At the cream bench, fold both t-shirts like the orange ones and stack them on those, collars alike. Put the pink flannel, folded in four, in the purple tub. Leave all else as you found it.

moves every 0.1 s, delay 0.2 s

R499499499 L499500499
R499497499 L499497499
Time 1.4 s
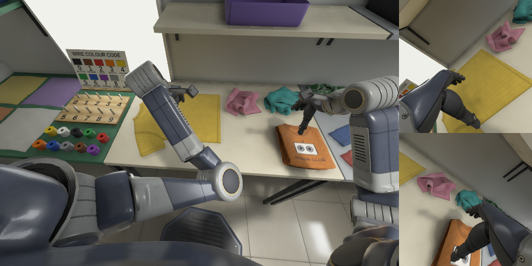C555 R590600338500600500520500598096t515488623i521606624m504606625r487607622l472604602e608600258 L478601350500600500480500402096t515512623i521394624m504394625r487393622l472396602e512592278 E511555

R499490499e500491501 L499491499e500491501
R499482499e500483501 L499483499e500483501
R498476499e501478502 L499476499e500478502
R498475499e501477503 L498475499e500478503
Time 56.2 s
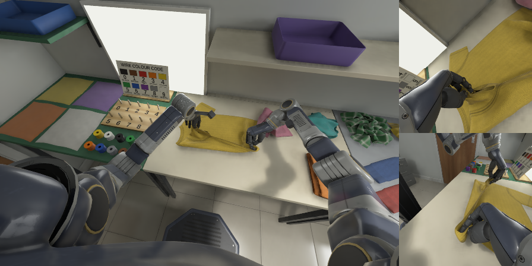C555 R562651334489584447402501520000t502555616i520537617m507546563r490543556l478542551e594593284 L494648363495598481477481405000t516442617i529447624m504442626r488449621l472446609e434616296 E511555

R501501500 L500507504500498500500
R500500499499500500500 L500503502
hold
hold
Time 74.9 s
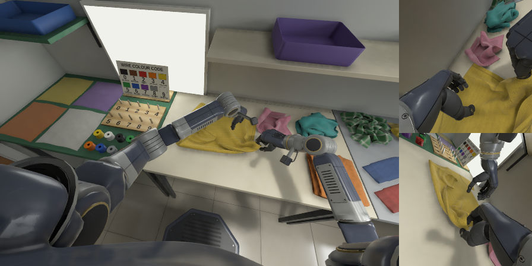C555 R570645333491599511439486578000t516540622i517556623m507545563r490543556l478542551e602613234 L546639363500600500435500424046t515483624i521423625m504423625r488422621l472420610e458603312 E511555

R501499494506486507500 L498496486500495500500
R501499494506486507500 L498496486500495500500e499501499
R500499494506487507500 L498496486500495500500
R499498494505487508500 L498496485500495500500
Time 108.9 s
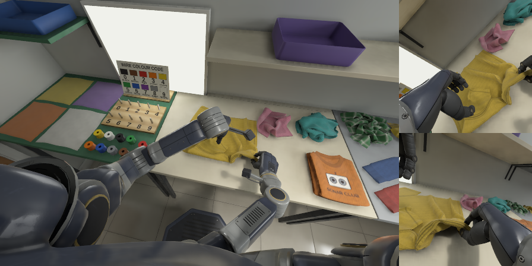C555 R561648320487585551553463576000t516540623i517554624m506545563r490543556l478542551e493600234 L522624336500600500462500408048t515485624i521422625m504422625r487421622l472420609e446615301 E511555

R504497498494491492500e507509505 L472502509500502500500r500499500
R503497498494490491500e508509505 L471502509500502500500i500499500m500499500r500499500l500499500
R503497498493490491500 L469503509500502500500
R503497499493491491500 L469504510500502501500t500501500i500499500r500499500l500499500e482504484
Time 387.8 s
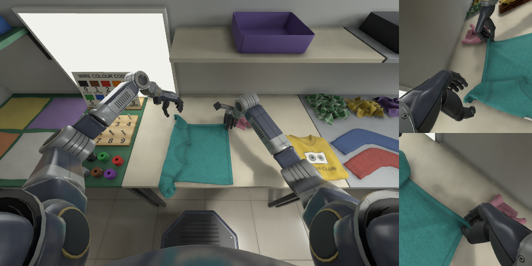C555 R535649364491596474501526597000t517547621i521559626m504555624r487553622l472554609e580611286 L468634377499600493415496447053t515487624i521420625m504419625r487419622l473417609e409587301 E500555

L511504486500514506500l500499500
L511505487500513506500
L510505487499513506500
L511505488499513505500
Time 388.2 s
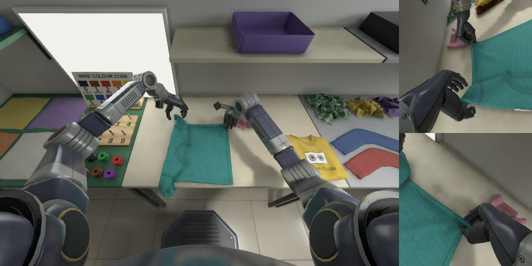C555 R535649364491596474501526597000t517547621i521559626m504555624r487553622l472554609e580611286 L472636372488599495407487466054t515487624i521419625m504419625r487419622l472416609e411586303 E500555

L511507489499512505500e510495508
L512510488499512506500
L513512488500513506500
L513515489500512506500
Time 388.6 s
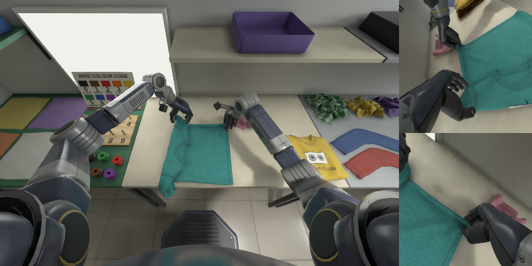C555 R535649364491596474501526597000t517547621i521559626m504555624r487553622l472554609e580611286 L476639367479598496404479484054t515487624i521419625m504419625r487419622l472416609e415584306 E500555

L511518491500509505500
L506517494500505503500
L502514497
L500511499
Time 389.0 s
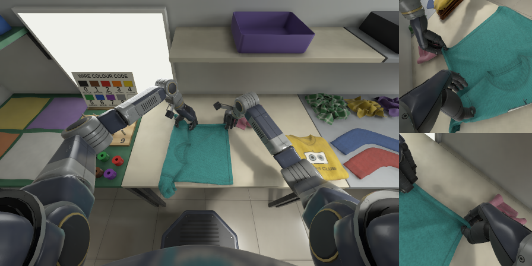C555 R535649364491596474501526597000t517547621i521559626m504555624r487553622l472554609e580611286 L481646363471596500404471500054t515487624i521419625m504419625r487419622l472416609e420585308 E500555

L499508499
L500504499
L500501499
hold
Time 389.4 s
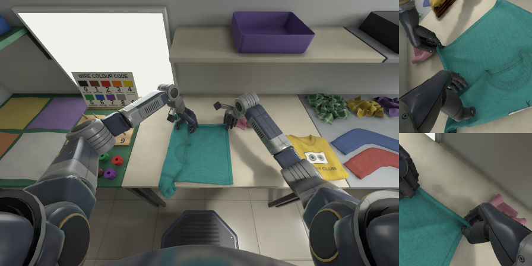C555 R535649364491596474501526597000t517547621i521559626m504555624r487553622l472554609e580611286 L481651363470596500404470500054t515487624i521419625m504419625r487419622l472416609e422587308 E500555

hold
hold
hold
L499499499
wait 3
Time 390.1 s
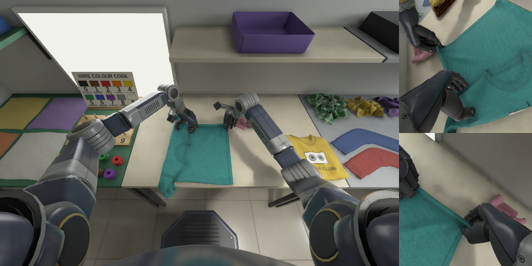C555 R535649364491596474501526597000t517547621i521559626m504555624r487553622l472554609e580611286 L481651363471596500404470500054t515487624i521419625m504419625r487419622l472416609e422587308 E500555

L498499499500500501500t500499500i500501500m500501500r500501500l500502500
L496499499500500503500m501500500r500502500l500503500
L496499499500500504500t500494500i500503500m500502500
L496499499500500504500t500497500i500503500m500503500r500503500l500502500
L496499499500500503500t500496500m500502500r500503500l500502500
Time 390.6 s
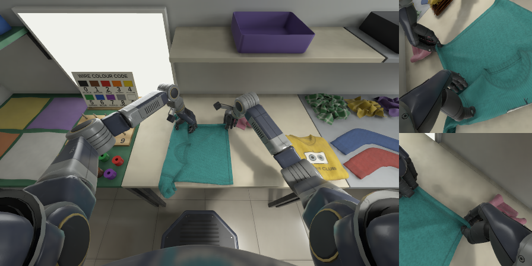C555 R535649364491596474501526597000t517547621i521559626m504555624r487553622l472554609e580611286 L480651363468595500405468500052t515487624i521420625m504419625r487420622l472418609e422587308 E500555

L497500499500500503500t500490499i500506500m500503500r500506500l500506500
L497500499500500504500t500499500i500501500m500501500r500505500
L497499499500500504500t500494499i500504499m500503499r500505500l500505500e503493504
L498499499500500503500t500501500i500502500m500503500r500501500l500501500
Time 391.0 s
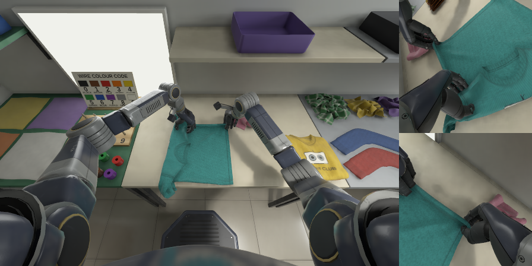C555 R535649364491596474501526597000t517547621i521559626m504555624r487553622l472554609e580611286 L478651363463593500407463500040t515479624i521425625m504423625r487425622l472423609e423586309 E500555

L498499499500500503500t500498500i500502500m500501500r500502500l500502500
L498500499500500504500t500492499i500504500m500502500r500502500l500502500
L498500499500500504500t500497500i500504500m500505500r500504500l500504500
L499500499500500504500t500498500i500504500
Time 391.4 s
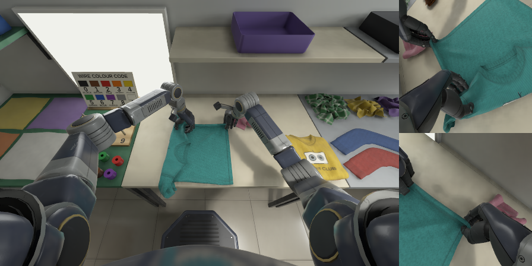C555 R535649364491596474501526597000t517547621i521559626m504555624r487553622l472554609e580611286 L477651363458591500409458500037t515478624i521427625m504425625r487428622l472426609e423584310 E500555

L499500499501500504500t500499501i500503500m500504500r500505500l501505500
L499501499501501505500i500504500m500504500
L499501499500500505500t500498500m500504500r500506500l500505500
L499501499500500504500t500496500i500504500m500504500r500504500l500504500
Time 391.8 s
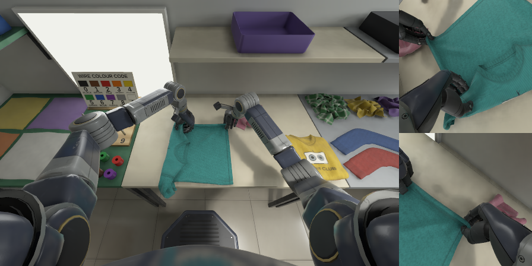C555 R535649364491596474501526597000t517547621i521559626m504555624r487553622l472554609e580611286 L476651363452588500412452500027t515473624i521432625m504430625r487433622l472431609e425583311 E500555

L499500499500500503500i500504500m500504500r500506500l500506500
Lt500497500i500504500m500504500
L500500499500500501500t500497500i500504500m500504500r500506500l500506500
L501500499t500496500i500504500m500505500r500506500l500506500
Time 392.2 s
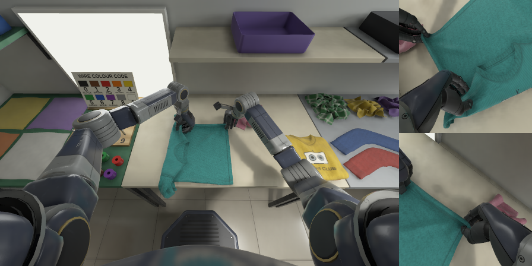C555 R535649364491596474501526597000t517547621i521559626m504555624r487553622l472554609e580611286 L476651363447585500415447500019t515470624i521437625m504435625r487439622l472437610e427582312 E500555

Li500504500m500504500r500506500l500506500
L501499499t500496500i500504500m500505500r500506500l500506500
Lt499496500i500504500m500505500r500506500l500506500
Lt499496500i500504500m500505500r500506499l500506500
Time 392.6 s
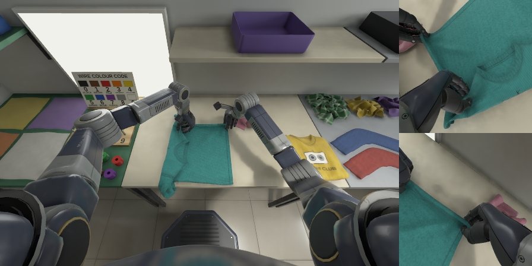C555 R535649364491596474501526597000t517547621i521559626m504555624r487553622l472554609e580611286 L476652363447585500415447501010t516466624i521442625m504441625r487446622l472444610e428582312 E500555

Lt500496500i500505500m500505500
Lt500495500i500505500m500505500
Lt500495500i500505500m500505500r500501500
Lt500493500i500506499m500505500
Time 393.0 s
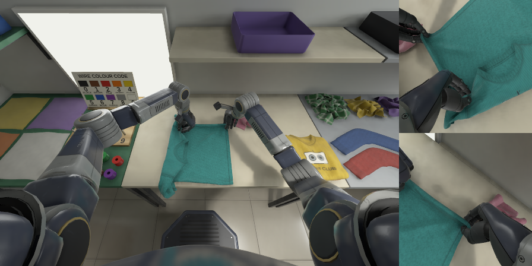C555 R535649364491596474501526597000t517547621i521559626m504555624r487553622l472554609e580611286 L476652363447585500415447500001t515462625i521446626m504447625r487453621l472451610e428582312 E500555

hold
Lt501486495i499508497m500504497
Lt502477491i498513495m500507496
Lt503472489i498516494m501508496
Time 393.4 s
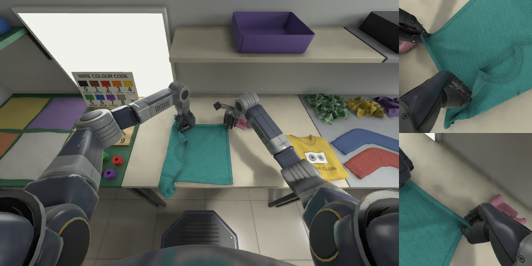C555 R535649364491596474501526597000t517547621i521559626m504555624r487553622l472554609e580611286 L476652363447585500415447501000t515462626i522448626m504449627r487453621l472451610e428582312 E500555

hold
hold
hold
hold
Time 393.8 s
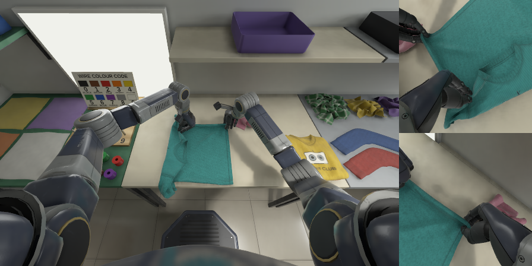C555 R535649364491596474501526597000t517547621i521559626m504555624r487553622l472554609e580611286 L476652363447585500415447501000t516461626i524449626m505451626r487453621l472451610e428582312 E500555

L499496499500500499500
L498491499500500498500
L496487499500500497500
L495484498500500495500
L493482499500500494500
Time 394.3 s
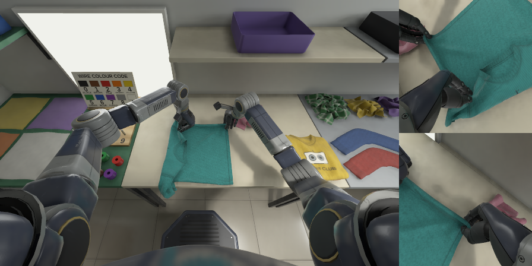C555 R535649364491596474501526597000t517547621i521559626m504555624r487553622l472554609e580611286 L476649363449586500414449501000t516461626i524449626m505451626r487453621l472451610e427581312 E500555

L490481500500500492500
L488482500500500491500
L487484499500500491500e481498492
L484486499500499490500
